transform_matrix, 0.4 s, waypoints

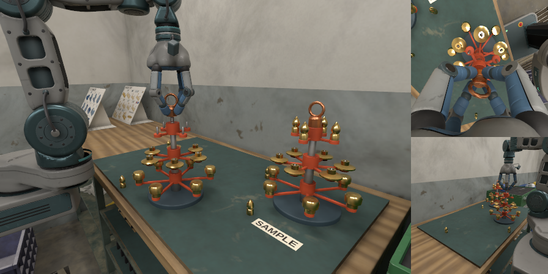R 381 -237 260, -1 -1 -100, -35 94 0, 19, tips 0 -19 157, 19 0 156, 0 20 157, -20 0 157. Base. Camera 87 -739 339, 61 75 -26, 78 -63 -1
matrix: -0.938 -0.346 -0.012 0.381 -0.346 0.938 -0.006 -0.237 0.014 -0.002 -1.000 0.260; gripper: 0.019; thumb: 0.000 -0.019 0.157; index: 0.019 0.000 0.156; middle: 0.000 0.020 0.157; ring: -0.020 0.000 0.157
base: 0.000 0.000 0.000

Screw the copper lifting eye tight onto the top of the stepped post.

matrix: -0.938 -0.346 -0.008 0.381 -0.346 0.938 -0.005 -0.236 0.010 -0.002 -1.000 0.257; gripper: 0.005; thumb: 0.000 0.003 0.144; index: -0.013 0.000 0.136; middle: 0.000 -0.014 0.134; ring: 0.013 0.000 0.135
